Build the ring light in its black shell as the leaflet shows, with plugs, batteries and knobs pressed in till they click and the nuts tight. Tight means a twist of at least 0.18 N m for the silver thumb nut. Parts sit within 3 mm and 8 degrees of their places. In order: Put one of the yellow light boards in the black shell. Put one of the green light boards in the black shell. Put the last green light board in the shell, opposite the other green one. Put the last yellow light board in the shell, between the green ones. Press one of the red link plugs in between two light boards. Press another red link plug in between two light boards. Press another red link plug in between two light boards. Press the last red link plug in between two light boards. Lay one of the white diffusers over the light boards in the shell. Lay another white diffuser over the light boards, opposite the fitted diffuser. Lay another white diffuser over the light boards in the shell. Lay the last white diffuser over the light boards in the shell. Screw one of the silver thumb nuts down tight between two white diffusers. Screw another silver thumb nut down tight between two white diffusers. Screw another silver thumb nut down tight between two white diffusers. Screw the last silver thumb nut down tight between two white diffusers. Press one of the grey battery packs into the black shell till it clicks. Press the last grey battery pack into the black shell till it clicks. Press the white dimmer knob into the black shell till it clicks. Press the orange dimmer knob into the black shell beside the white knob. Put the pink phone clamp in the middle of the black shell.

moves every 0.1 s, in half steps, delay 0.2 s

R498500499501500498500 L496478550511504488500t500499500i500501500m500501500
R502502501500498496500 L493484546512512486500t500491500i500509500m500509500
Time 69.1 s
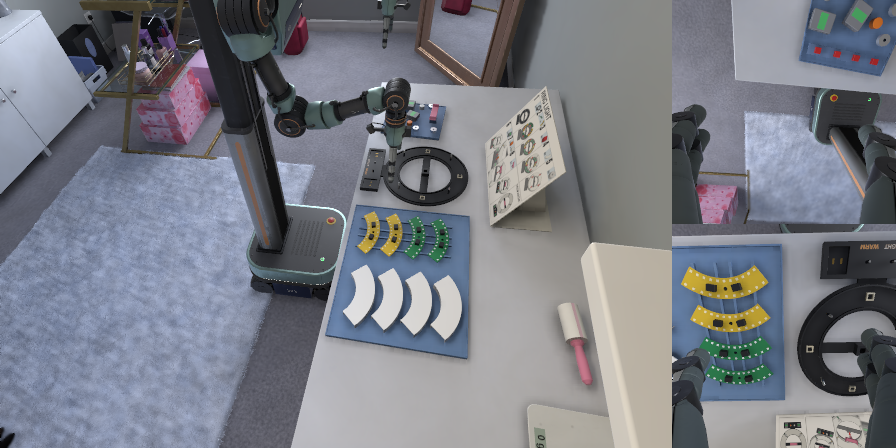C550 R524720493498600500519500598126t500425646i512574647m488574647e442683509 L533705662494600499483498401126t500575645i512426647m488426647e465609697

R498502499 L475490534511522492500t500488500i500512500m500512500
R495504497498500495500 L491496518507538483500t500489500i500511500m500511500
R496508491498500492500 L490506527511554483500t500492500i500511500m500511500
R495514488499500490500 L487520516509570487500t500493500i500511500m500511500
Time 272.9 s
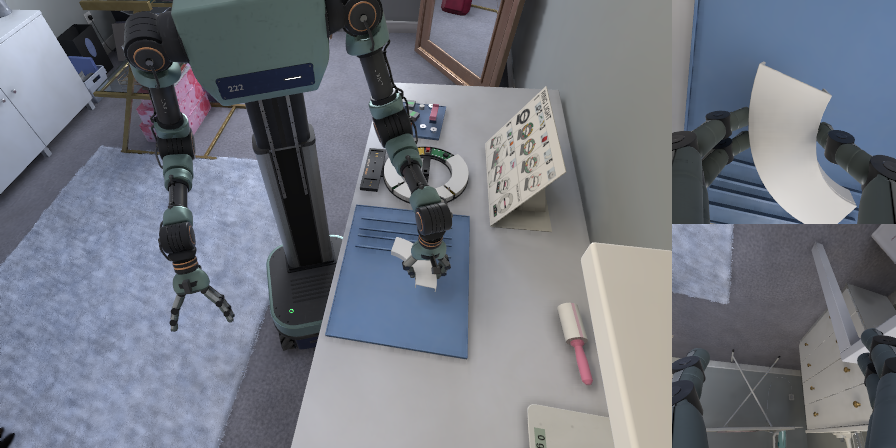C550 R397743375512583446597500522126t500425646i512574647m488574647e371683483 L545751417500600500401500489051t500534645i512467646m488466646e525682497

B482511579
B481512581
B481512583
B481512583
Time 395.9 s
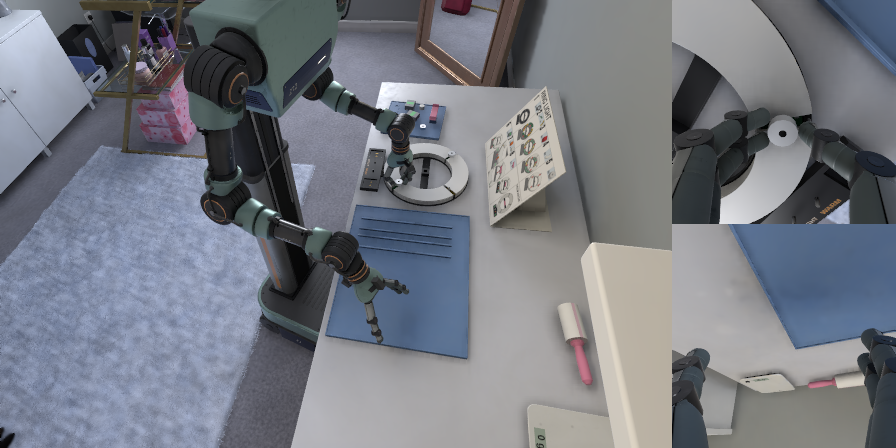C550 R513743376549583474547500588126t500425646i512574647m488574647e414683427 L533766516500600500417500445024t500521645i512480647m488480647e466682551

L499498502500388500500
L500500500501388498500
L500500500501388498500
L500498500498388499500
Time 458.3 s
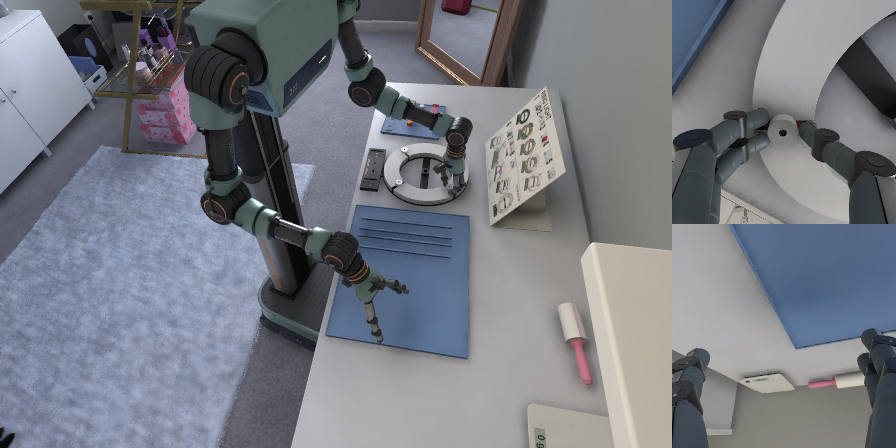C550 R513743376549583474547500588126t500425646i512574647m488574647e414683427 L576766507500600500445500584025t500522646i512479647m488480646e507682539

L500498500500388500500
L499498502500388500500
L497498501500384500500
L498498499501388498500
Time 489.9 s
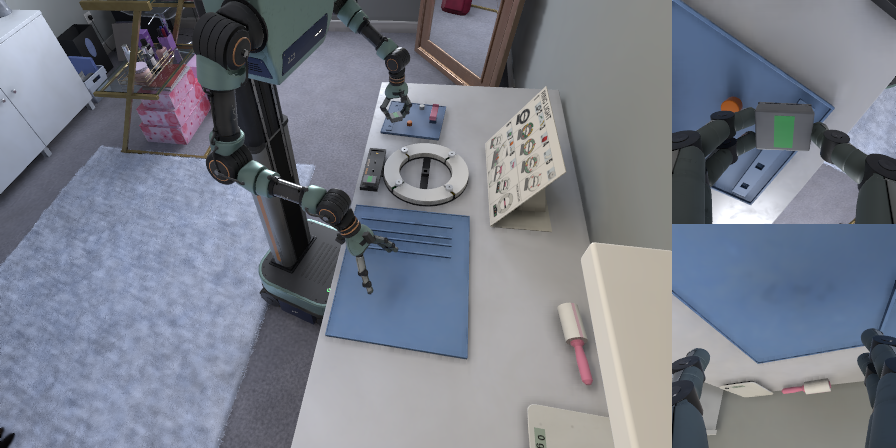C550 R509743410548583474548500588126t500425646i512574647m488574647e410683462 L535757596500600501401500487042t500530645i512470646m488470646e479657635

L436498384499538502500
L445498400499528502500
L455500419500520500500
L466500441500512500500
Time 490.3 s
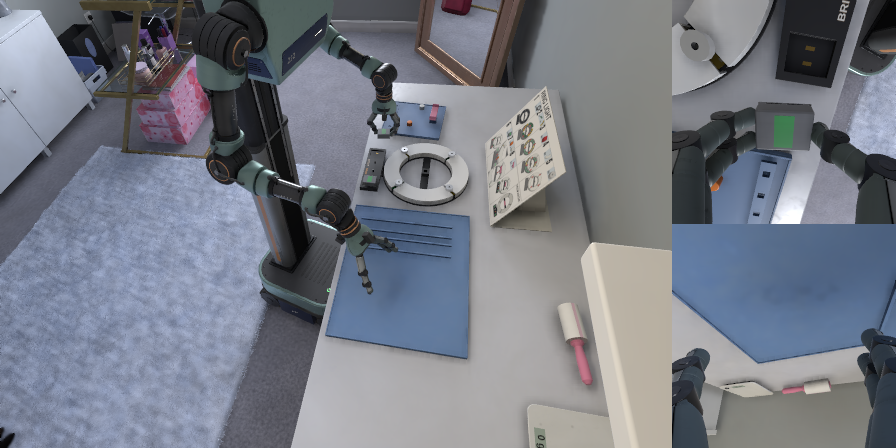C550 R509743410548583474548500588126t500425646i512574647m488574647e410683462 L521757573500600501401500516042t500530645i512470646m488470646e460671613

L478498461500508500500
L489498483
L496500495
hold
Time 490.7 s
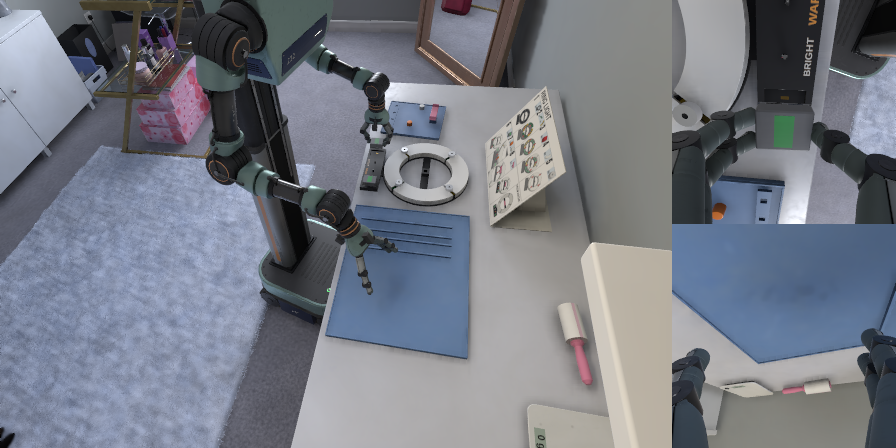C550 R509743410548583474548500588126t500425646i512574647m488574647e410683462 L516757563500600501403500523042t500530645i512470646m488470646e452673602

hold
hold
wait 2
L501500503
hold
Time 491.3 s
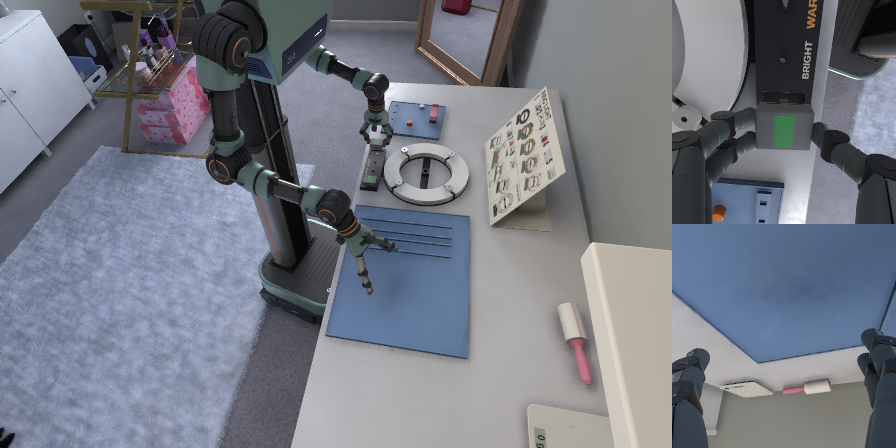C550 R509743410548583474548500588126t500425646i512574647m488574647e410683462 L516757563500600501403500523042t500530645i512470646m488470646e451673601

hold
hold
L498506499512500495500
L497514496524502493500
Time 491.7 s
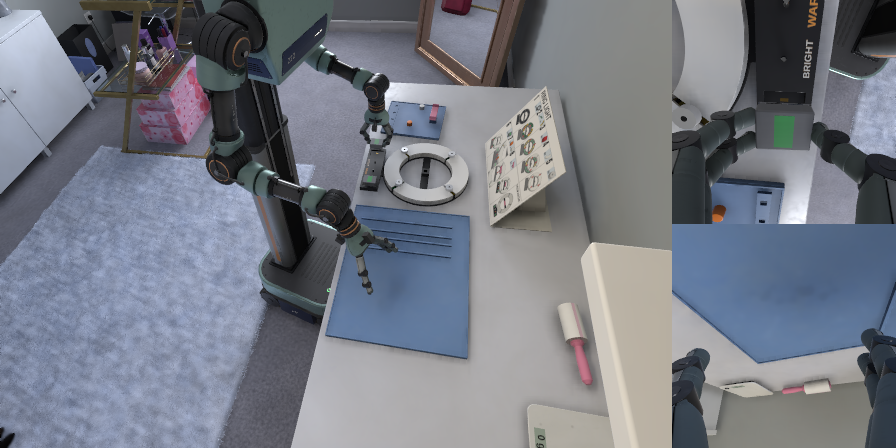C550 R509743410548583474548500588126t500425646i512574647m488574647e410683462 L517758563500600501403500523042t500530645i512470646m488470646e452674601

L495524493527502492500
L497534494523500492500
L497532496514500496500
L500522500
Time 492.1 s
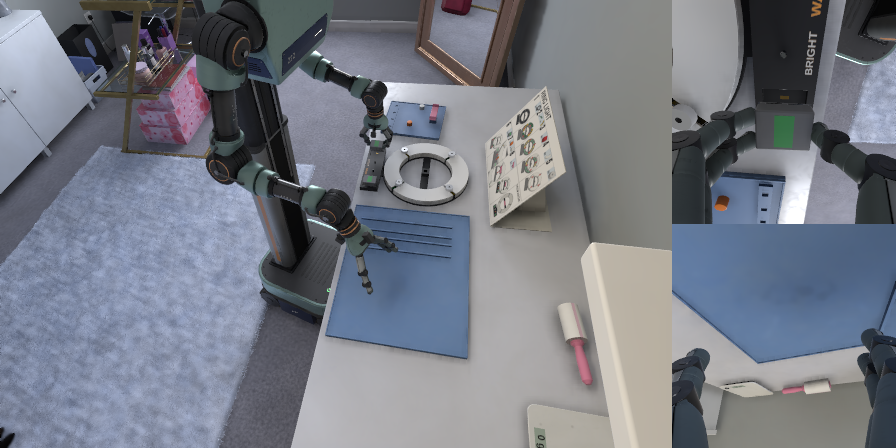C550 R509743410548583474548500588126t500425646i512574647m488574647e410683462 L516762563505599516403501524042t500530645i512470646m488470646e448676587

hold
hold
hold
hold
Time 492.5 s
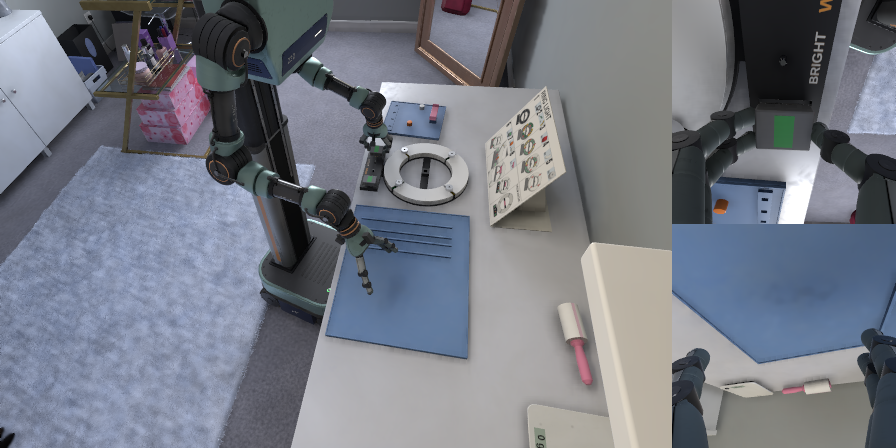C550 R509743410548583474548500588126t500425646i512574647m488574647e410683462 L516766563506598520403501524042t500530645i512470646m488470646e449677585

L497500501501500498500
L497504501504500497500
L498508499
L500510500503500499500
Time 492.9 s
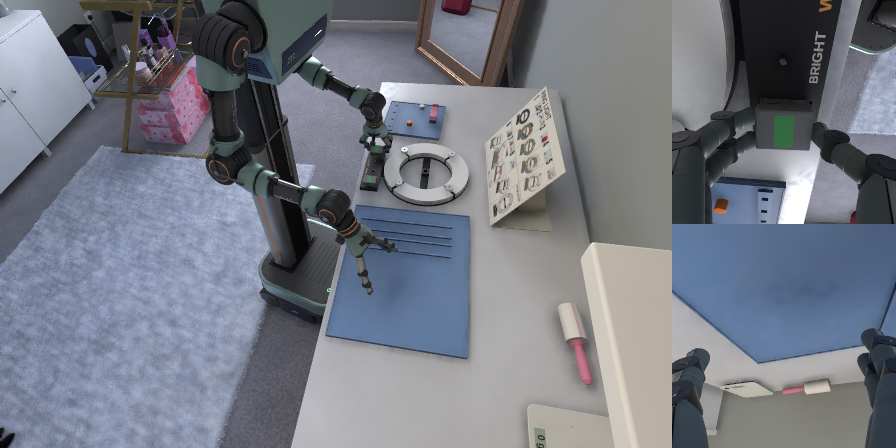C550 R509743410548583474548500588126t500425646i512574647m488574647e410683462 L516766563506598521403501524042t500530645i512470646m488470646e448676584

L499510502
L499510502
L499510502
hold
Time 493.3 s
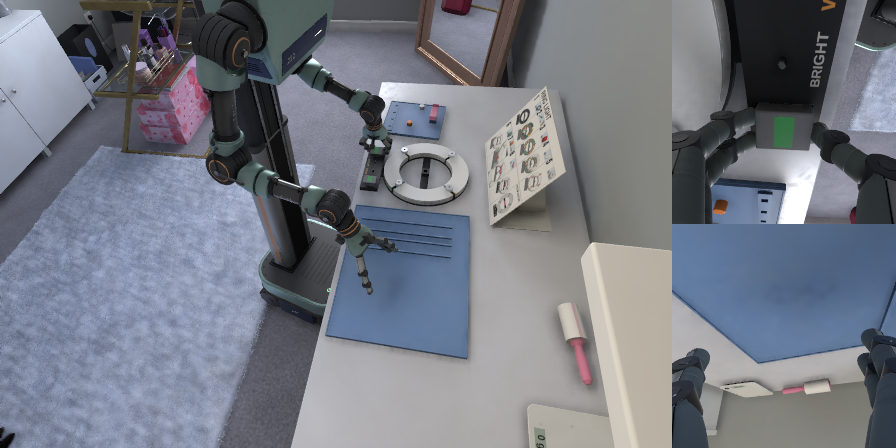C550 R509743410548583474548500588126t500425646i512574647m488574647e410683462 L516768563507597523403501524042t500530645i512470646m488470646e449677583

L498504499
L500500500
hold
hold
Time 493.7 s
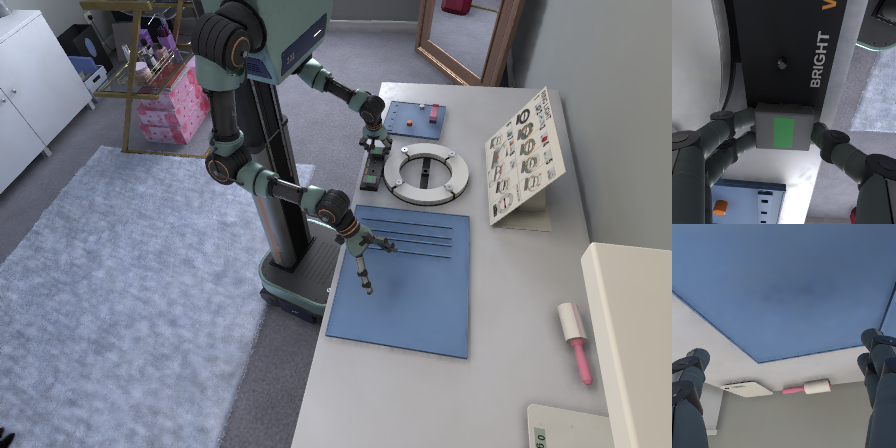C550 R508743410549583474548500588126t500425646i512574647m488574647e410683462 L516768563507597522403501524042t500530645i512470646m488470646e449677583

hold
hold
hold
L499496502
L499492502
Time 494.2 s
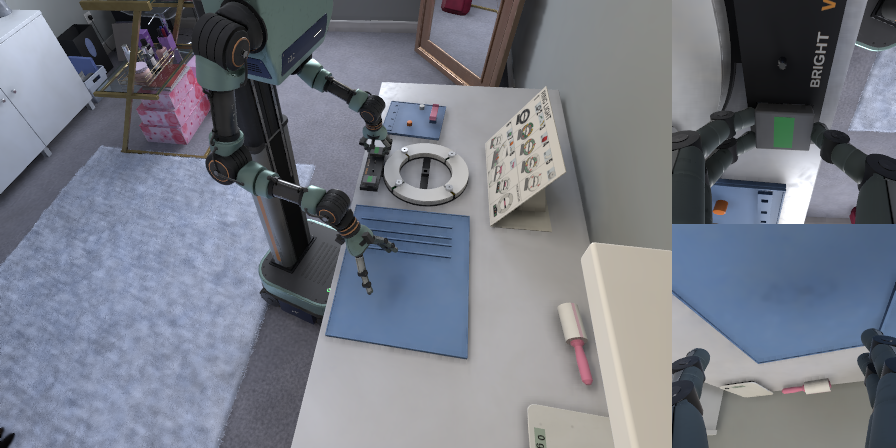C550 R508743410549583474548500588126t500425646i512574647m488574647e410683462 L516768563507597523403501524042t500530645i512470646m488470646e449677583

L499490502
L499492502497498501500
hold
L499498502
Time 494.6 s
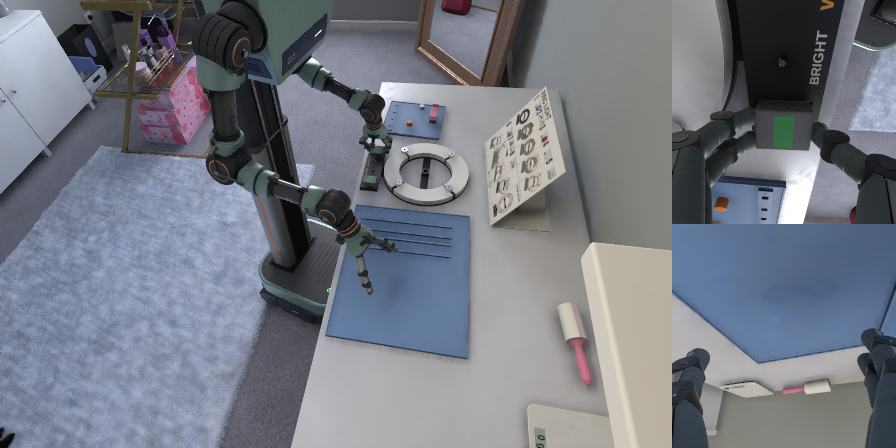C550 R509743410548583474548500588126t500425646i512574647m488574647e410683462 L516767563506597522403501523042t500530645i512470646m488470646e448677584

hold
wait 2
L498502499
L498504499500502500500
L500508500
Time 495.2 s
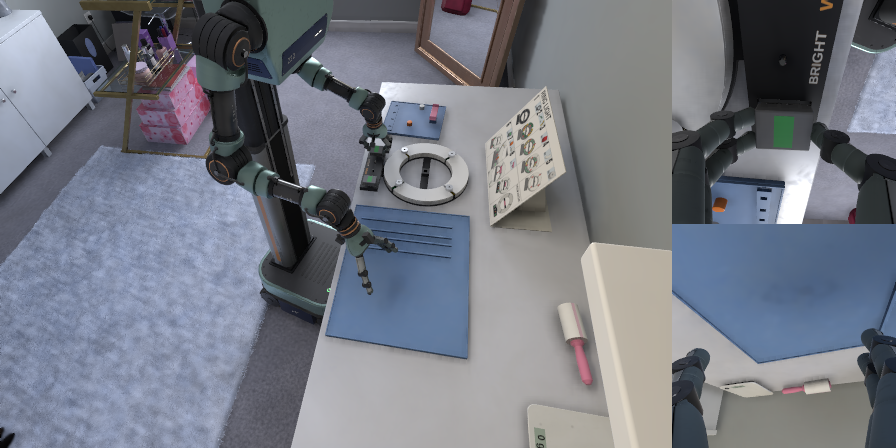C550 R509743410548583474548500588126t500425646i512574647m488574647e410683462 L516767563506597521403501523042t500530645i512470646m488470646e449676584

L500510500
L499510502
L500510500
hold
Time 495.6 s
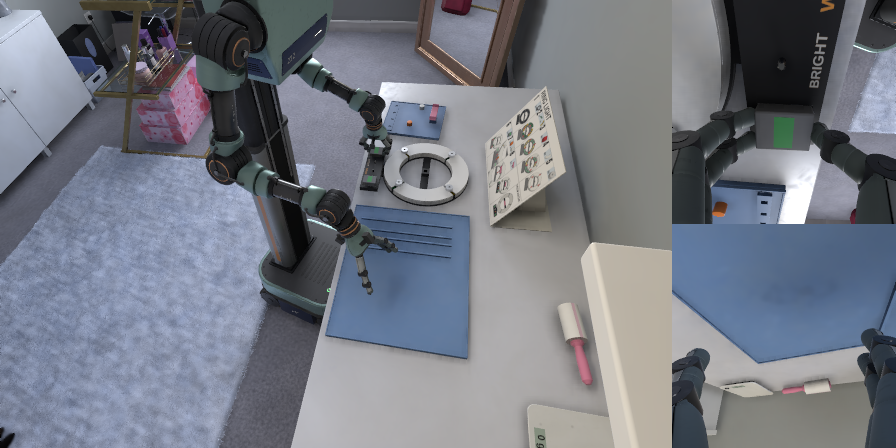C550 R508743410549583474548500588126t500425646i512574647m488574647e410683462 L516768563507597522403501524042t500530645i512470646m488470646e449677584

L498506499
L498502499
L498500499
hold
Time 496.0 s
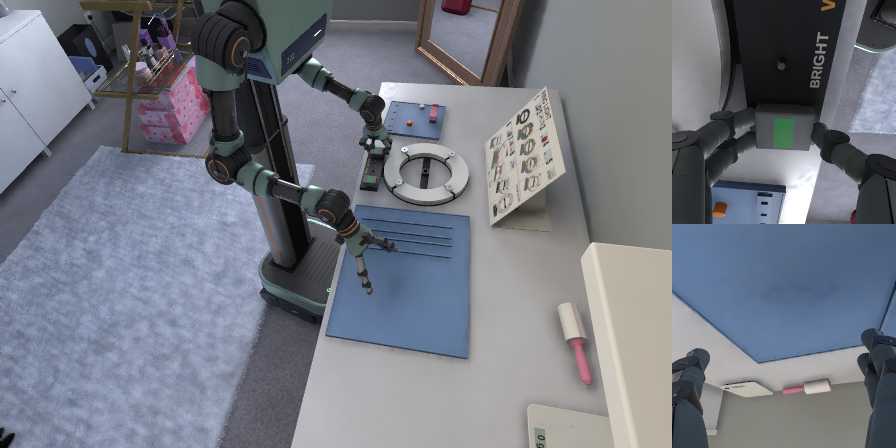C550 R508743410549583474548500588126t500425646i512574647m488574647e410683462 L516768563507597521403501524042t500530645i512470646m488470646e449677584

hold
L500494500
L500488500
L500490500
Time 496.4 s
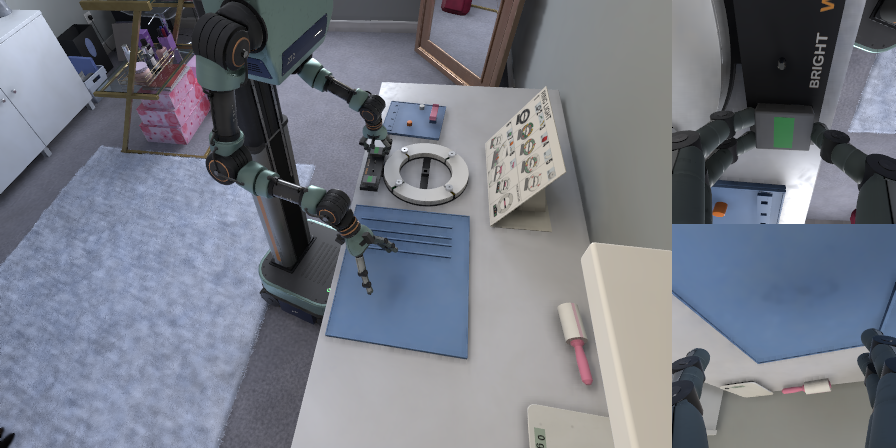C550 R509743410548583474548500588126t500425646i512574647m488574647e410683462 L516768563506597521403501524042t500530645i512470646m488470646e449677584

L498492499
hold
L499498502
hold
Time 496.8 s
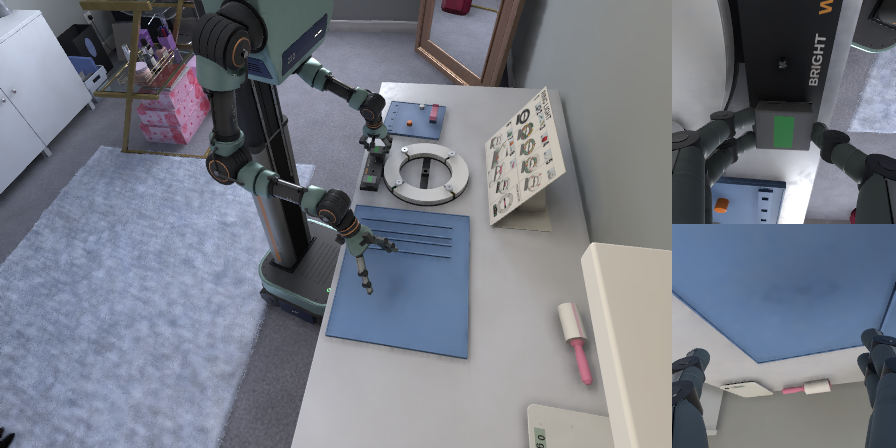C550 R509743410548583474548500588126t500425646i512574647m488574647e410683462 L516766562506597521403501524042t500530645i512470646m488470646e448676583

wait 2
L499502502
L499504502
L499506502
L499508502
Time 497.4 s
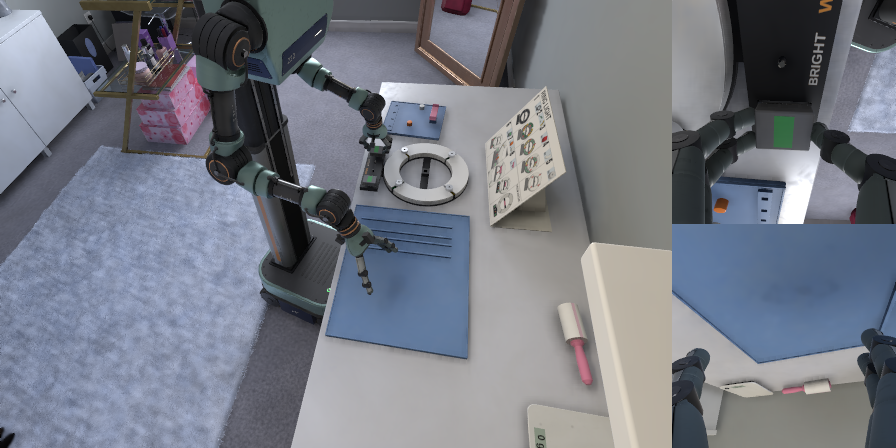C550 R509743410548583474548500588126t500425646i512574647m488574647e410683462 L516767563506597521403501524042t500530645i512470646m488470646e449677584

L499510502
L500510500t500484496m500515496
L500510500
hold
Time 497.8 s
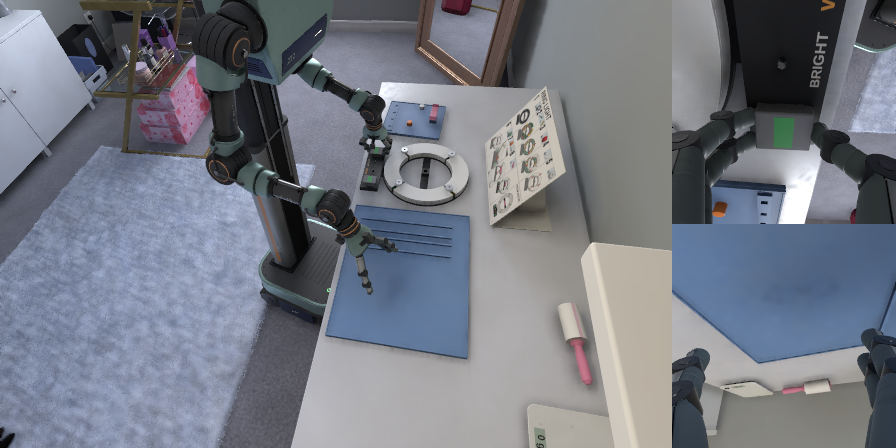C550 R509743410548583474548500588126t500425646i512574647m488574647e410683462 L516768563507597522403501524042t500530645i512470646m488470646e449677584

L498506499
L498502499
L498500499
hold
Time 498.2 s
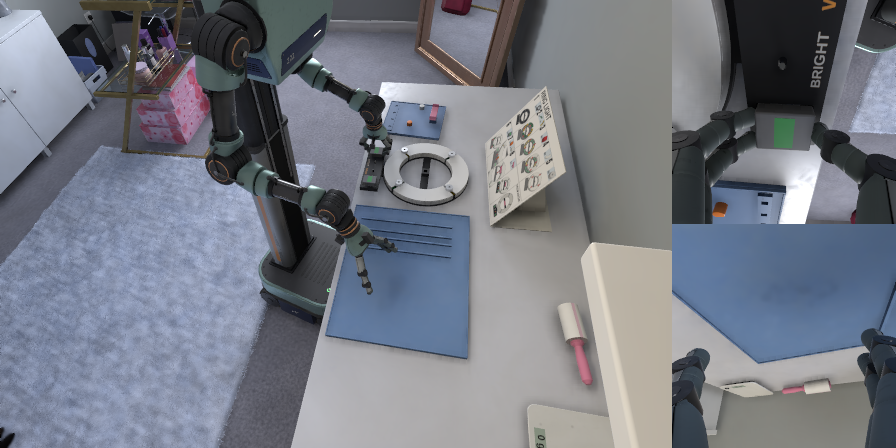C550 R508743410549583474548500588126t500425646i512574647m488574647e410683462 L516768563507597521403501524042t500530645i512471646m488470646e449677584

hold
L499494502
L500488500
L500490500
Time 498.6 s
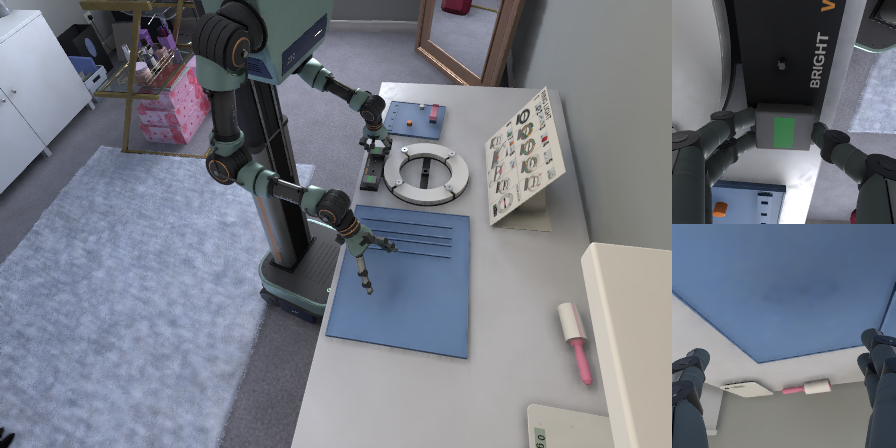C550 R509743410548583474548500588126t500425646i512574647m488574647e410683462 L516768563506597521403501524042t500530645i512470646m488471646e449677584

L498492499
L497496501503498499500
hold
L500498500500500500500
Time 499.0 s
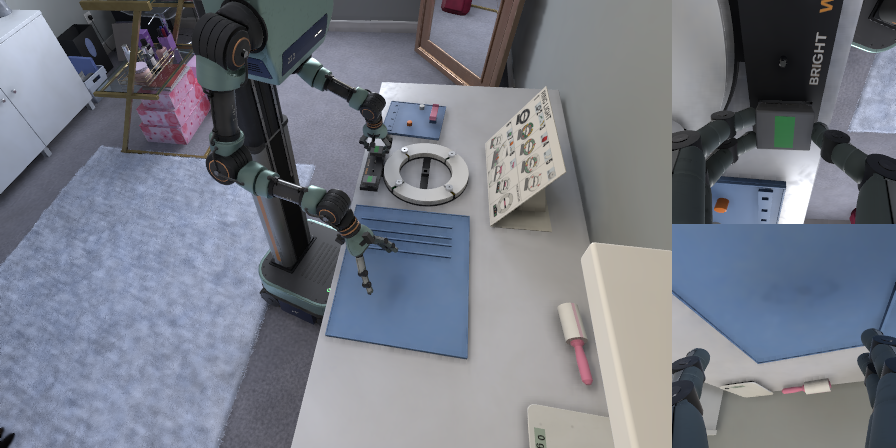C550 R509743410548583474548500588126t500425646i512574647m488574647e410683462 L516766563506597522403501523042t500530645i512471646m488471646e448676583

hold
hold
L499492502
L499484502
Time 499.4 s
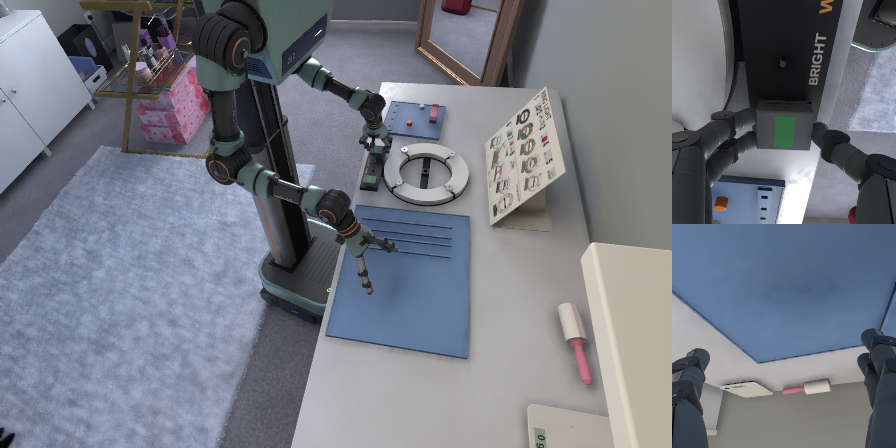C550 R509743410548583474548500588126t500425646i512574647m488574647e410683462 L516766563506597522403501523042t500530645i512471646m488471646e448677583

L500474500
L500468500
L499472502
L497478501
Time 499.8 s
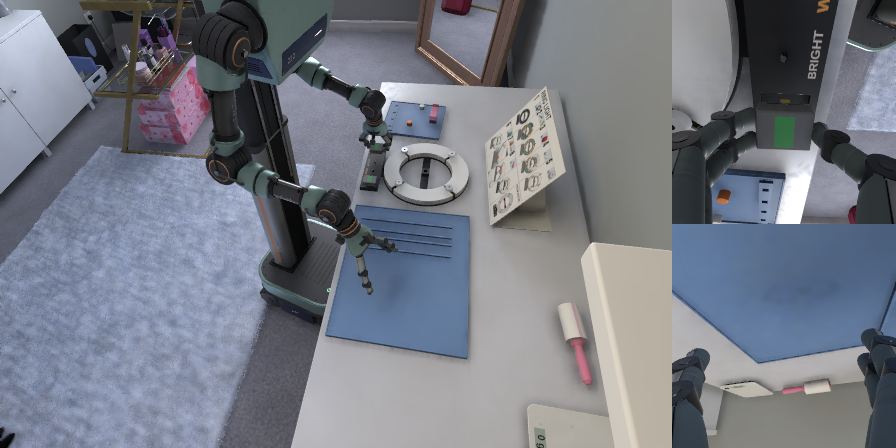C550 R509743410548583474548500588126t500425646i512574647m488574647e410683462 L516761563506597522403501523042t500530645i512471646m488471646e447676583

hold
L500496500
hold
hold
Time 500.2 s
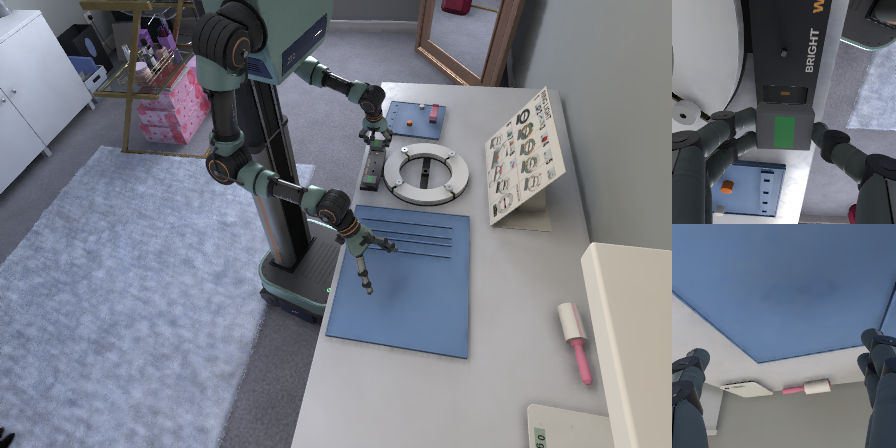C550 R509743410548583474548500588126t500425646i512574647m488574647e410683462 L516759563506597522403501523042t500530645i512471646m488471646e446675583

L499508502
L499518502
L501526503
L502528501498502499500
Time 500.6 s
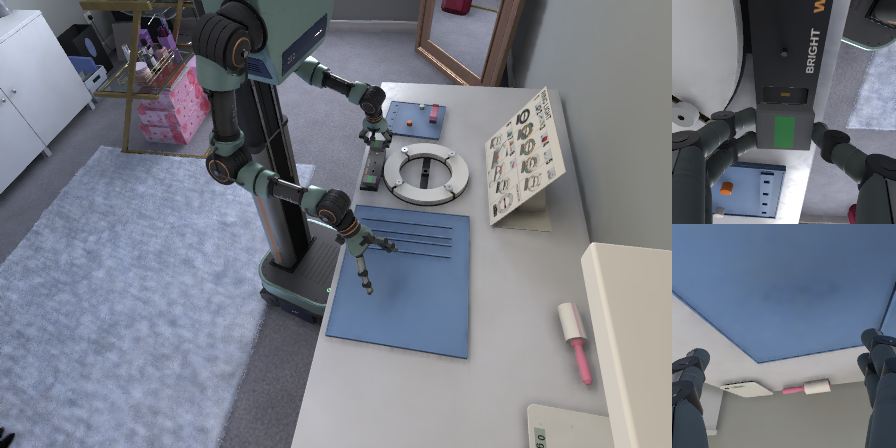C550 R509743410548583474548500588126t500425646i512574647m488574647e410683462 L516761563506597522403501523042t500530645i512471646m488471646e446676583

L499524502
L499516502
hold
hold
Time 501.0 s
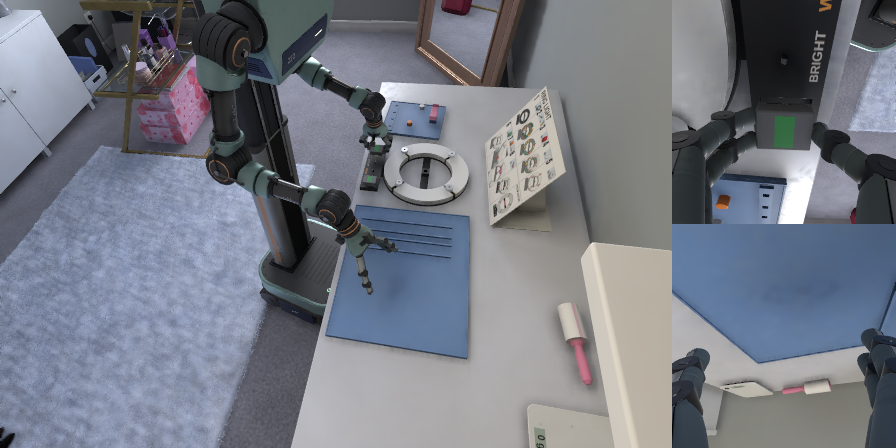C550 R509743410548583474548500588126t500425646i512574647m488574647e410683462 L516766563507597522403501524042t500530645i512471646m488471646e448676584

hold
L500498504491498504500
L501496507480498507500
L501498507477498508500
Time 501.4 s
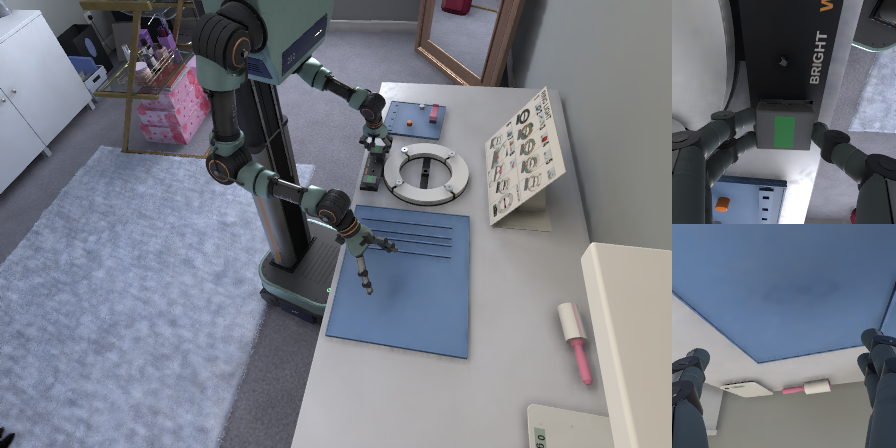C550 R509743410549583474548500588126t500425646i512574647m488574647e410683462 L516766563506598519403501524042t500530645i512471646m488471646e449677586

L501500507480498507500
L500498504486498504500
hold
hold
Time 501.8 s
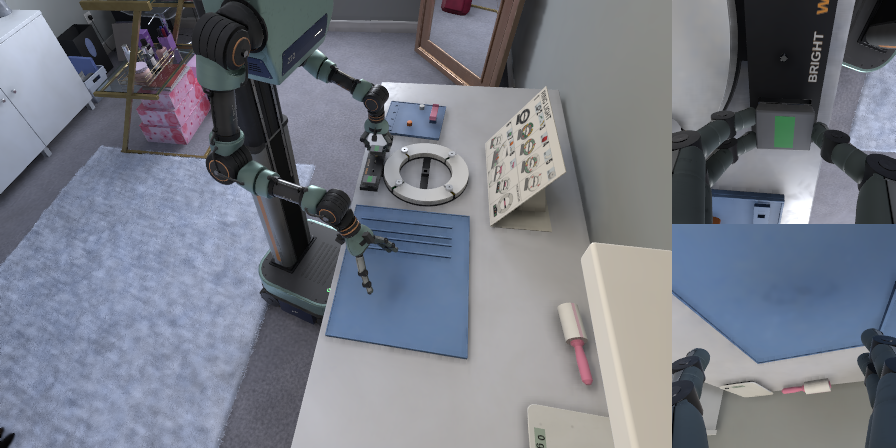C550 R509743410548583474548500588126t500425646i512574647m488574647e410683462 L517766564500600506403499522042t500530645i512471646m488471646e453676596

hold
hold
L500502500
L500506500500502500500
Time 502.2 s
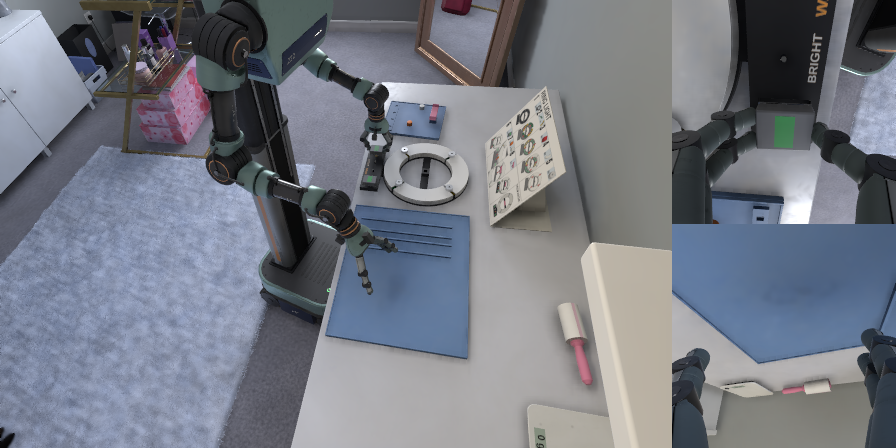C550 R509743410548583474548500588126t500425646i512574647m488574647e410683462 L516766564500600505402499522042t500530645i512471646m488471646e453676596

L500508500
L500510500
L499510502
L499508502
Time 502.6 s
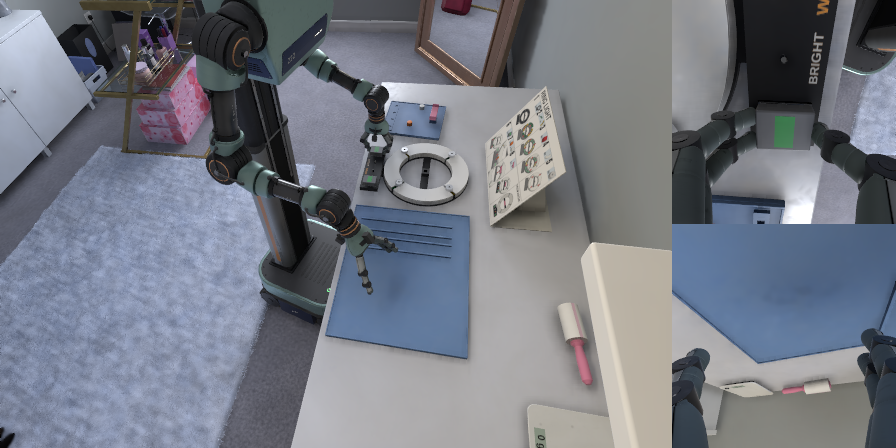C550 R509743410548583474548500588126t500425646i512574647m488574647e410683462 L517768564500600505403499523042t500530645i512471646m488471646e453676595

hold
hold
L499498502
L499496502
hold
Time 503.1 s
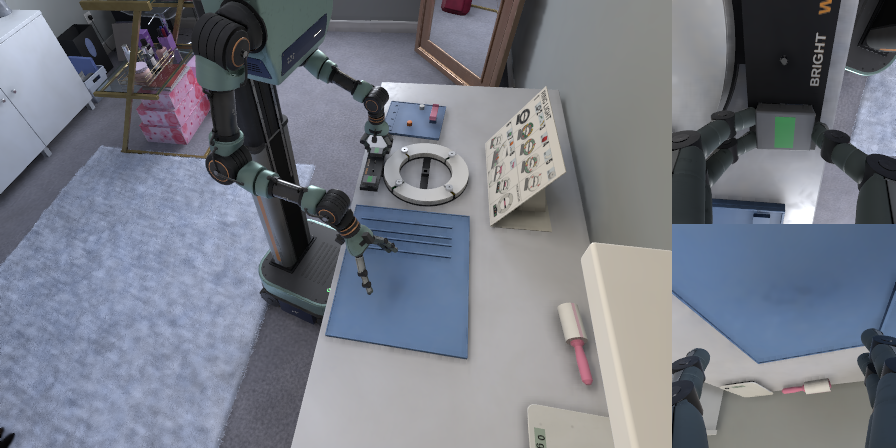C550 R508743410549583474548500588126t500425646i512574647m488574647e410683462 L517769564501600505403500523042t500530645i512471646m488471646e453676595

hold
Lt500484496i500511498m500513497
Lt500493498i500505499m500506499
L499498502t500501500i500499500m500499500
Lt500502500i500498500m500498500
Lt500503500i500497500m500497500
Lt500503500i500496500m500496500
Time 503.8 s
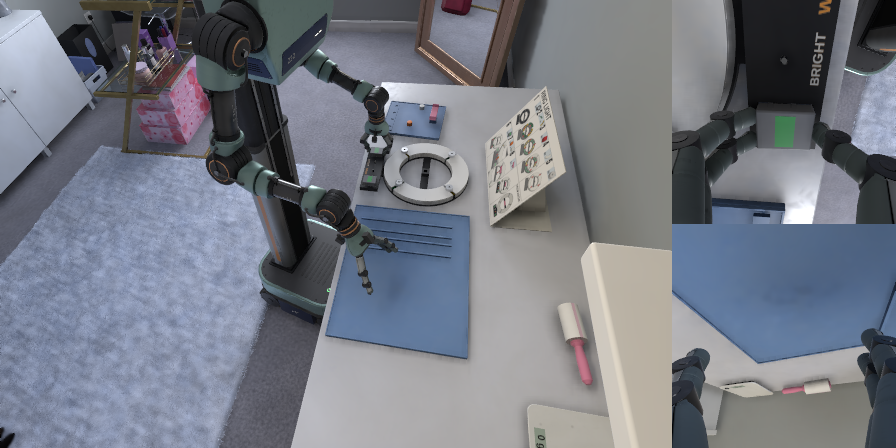C550 R509743410548583474548500588126t500425646i512574647m488574647e410683462 L517769564501600505403499523047t500533645i512469646m488469646e453676595

Lt500505500i500495500m500495500
hold
hold
hold
hold
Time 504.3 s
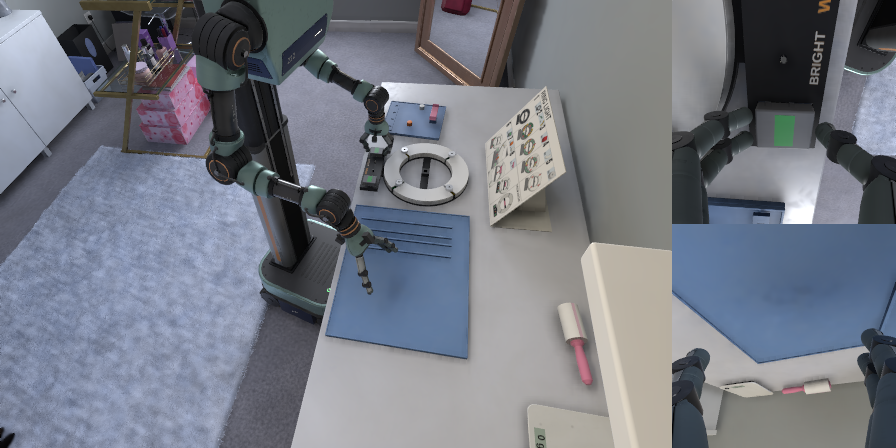C550 R509743410548583474548500588126t500425646i512574647m488574647e410683462 L517768564500600505403499523056t500538645i512464646m488464646e453676595

hold
L500498500
L500492500
L500484500
L499466502
L500446504
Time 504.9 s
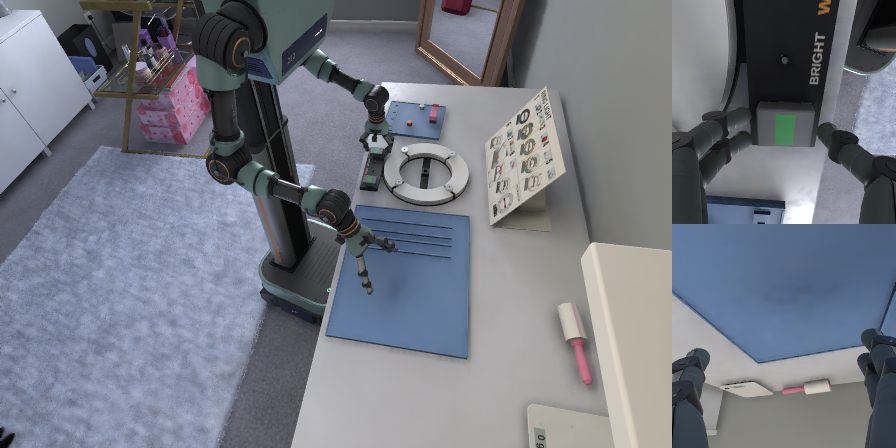C550 R509743410548583474548500588126t500425646i512574647m488574647e410683462 L517767564500600505403499523057t500538645i512464646m488464646e453676596

L516440525500510500500
L540444556497522501500
L560462582497528501500
L570486597497530501500
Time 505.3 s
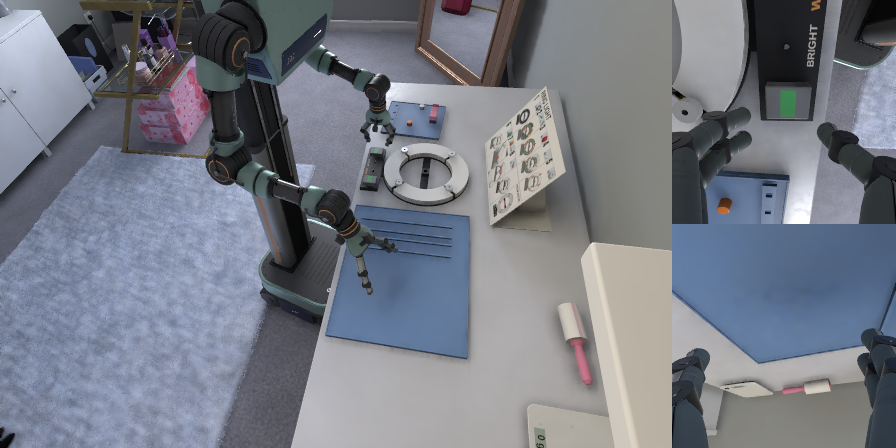C550 R508743410549583474548500588126t500425646i512574647m488574647e410683462 L521755569501600505405500531057t500538645i512464646m488464646e457673607

L577498603497526501500
L576500600497518501500
L576498600
L574496599
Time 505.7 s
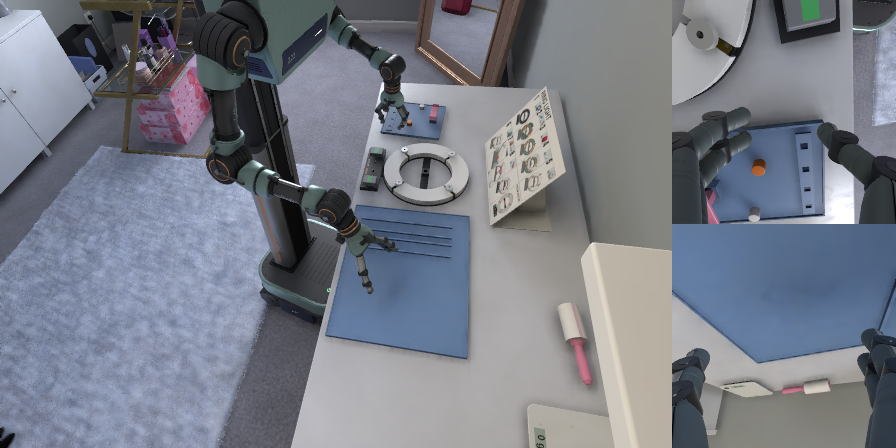C550 R509743411548583474548500588126t500425646i512574647m488574647e410683462 L535754588501600503412500547057t500538645i512464646m488464646e473664627

L576496600497492501500
L577498603497482501500
L574500599498474499500
L574500599498468499500
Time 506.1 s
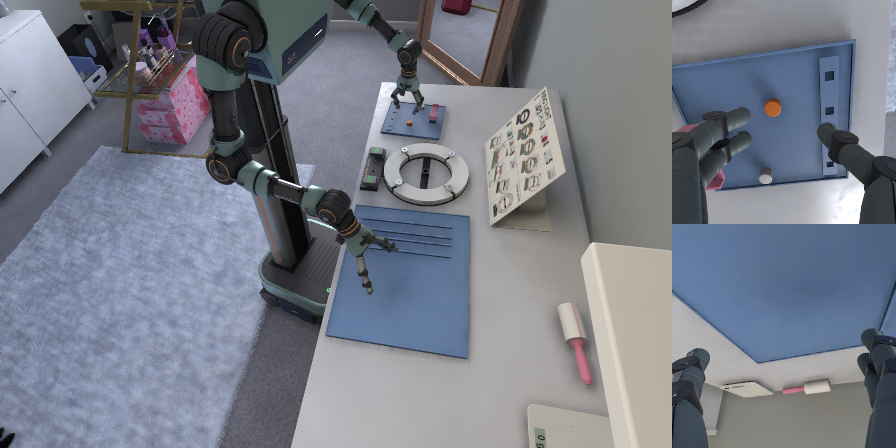C550 R509743410548583474548500588126t500425646i512574647m488574647e410683462 L554754612500600501410499543057t500538645i512464646m488464646e496649640

L563504586500468500500
L551514570500472500500
L527524542500482500500
L509530514501492498500
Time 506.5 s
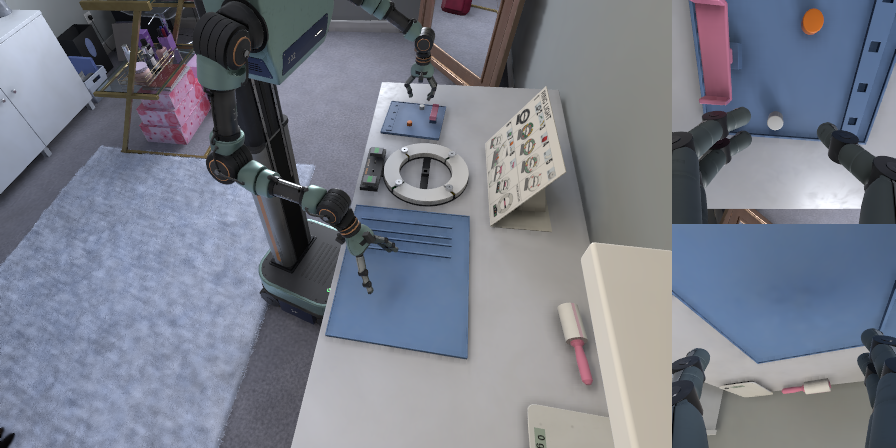C550 R509743410548583474548500588126t500425646i512574647m488574647e410683462 L568755631499600500402500521057t500538645i512464646m488464646e504650637

L497524501
hold
hold
hold
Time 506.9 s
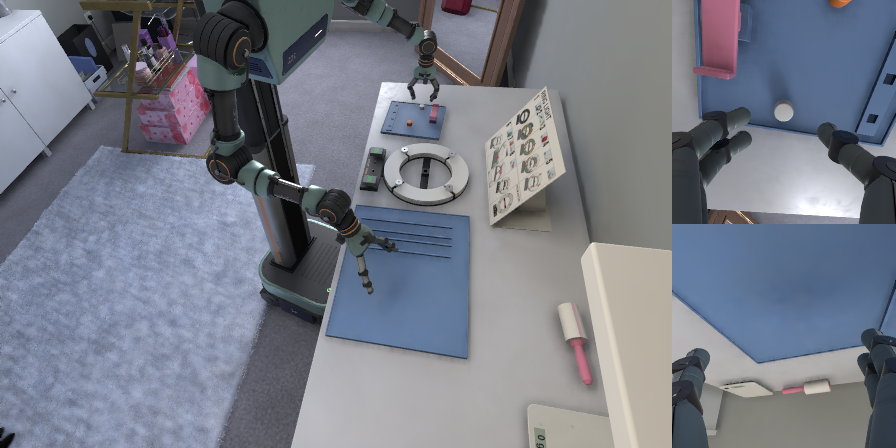C550 R509743410548583474548500588126t500425646i512574647m488574647e410683462 L570760633500600500402500518057t500538645i512464646m488464646e505655633

hold
hold
L496496498
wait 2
L498506499t500498500i500501500m500501500
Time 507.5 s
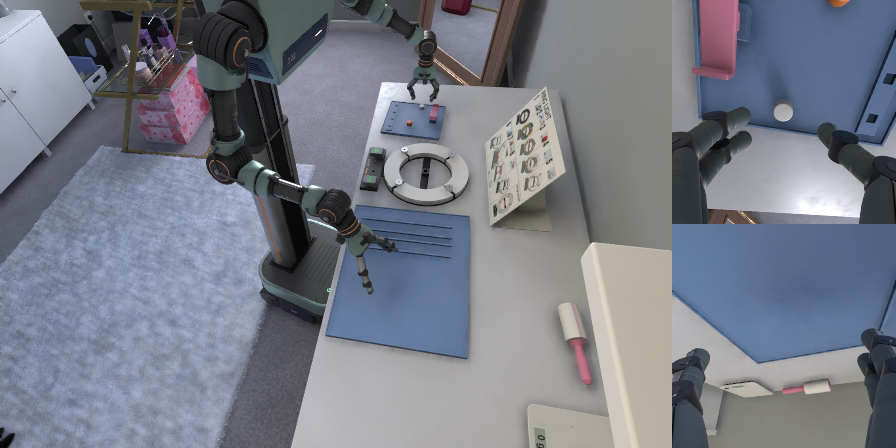C550 R509743410548583474548500588126t500425646i512574647m488574647e410683462 L569760633500600500402500518057t500538645i512464646m488464646e505655633

L498516499t500490500i500510500m500510500
L498526499t500488500i500512500m500512500
L497530501t500492500i500507500m500507500
L497530501t500495499i500503500m500504500
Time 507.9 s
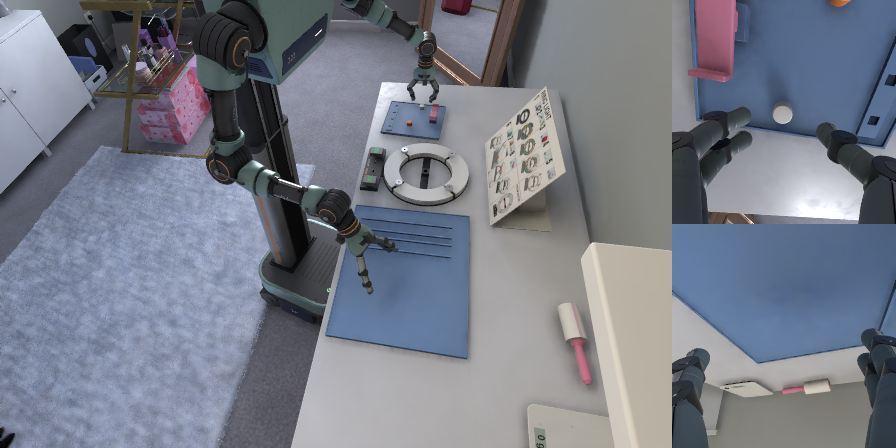C550 R509743410548583474548500588126t500425646i512574647m488574647e410683462 L569762633500600500402500518052t500535646i512466646m488466646e505656632

L498526499t500497500i500502500m500503500
L498520499t500495499i500503500
L498512499t500489497i500509498m500508498
Lt500498500i500501500m500502500
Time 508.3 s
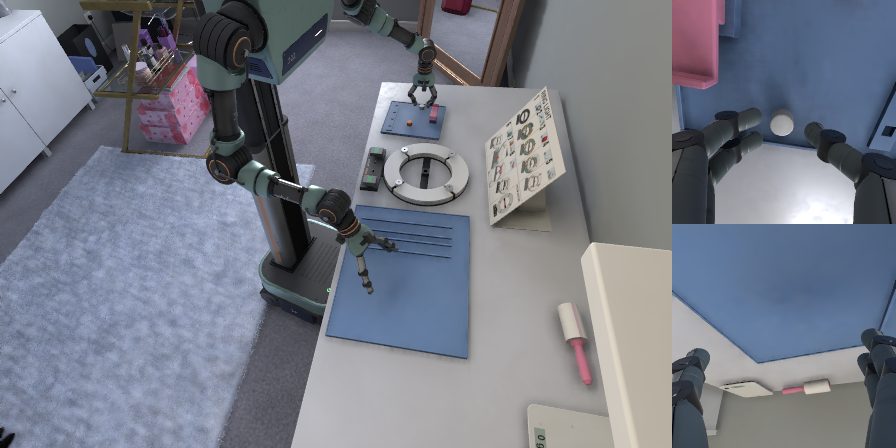C550 R509743410548583474548500588126t500425646i512574647m488574647e410683462 L569769633500600500402500518034t500525645i512474646m488475646e507662625

Lt500503501i500500501m500500501
Li500498501
hold
Lt500497501i500504500m500504500
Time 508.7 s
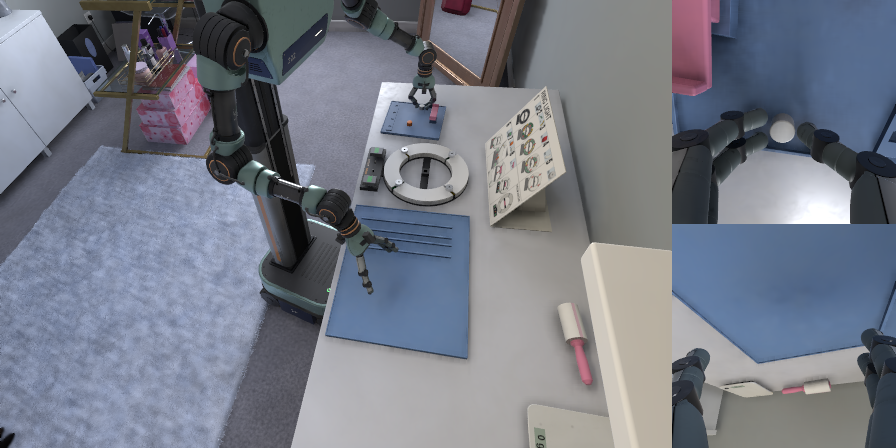C550 R509743410548583474548500588126t500425646i512574647m488574647e410683462 L569770633500600500402500518026t500521645i512477646m488478646e507663624

Lt500496500i500505500m500506499
Lt500495500i500505500m500506500
Lt500495500i500505500m500505500
Lt500495500i500505500m500505500
